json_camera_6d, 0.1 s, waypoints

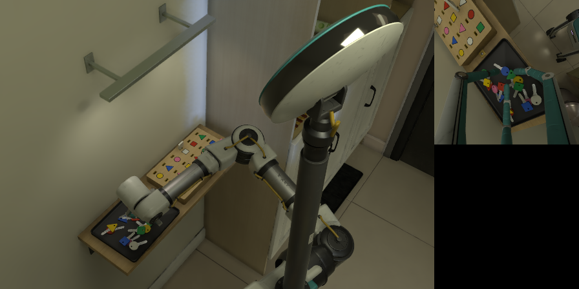R -223 235 1725, 5 34 94, -28 91 -31, 39, tips 0 -26 200, 22 13 200, -22 13 200. Base. Camera 1514, 3 -67 -74
{"arm": {"position": [-0.223, 0.235, 1.725], "rotation": [0.959, 0.248, -0.138, -0.279, 0.909, -0.310], "gripper": 0.039, "thumb": [0.000, -0.026, 0.200], "index": [0.022, 0.013, 0.200], "middle": [-0.022, 0.013, 0.200]}, "base": [0.000, 0.000, 0.000]}

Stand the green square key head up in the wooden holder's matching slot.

{"arm": {"position": [-0.243, 0.267, 1.714], "rotation": [0.890, -0.452, 0.058, 0.419, 0.763, -0.493], "gripper": 0.039, "thumb": [0.000, -0.026, 0.200], "index": [0.022, 0.013, 0.200], "middle": [-0.022, 0.013, 0.200]}, "base": [0.000, 0.000, 0.000]}
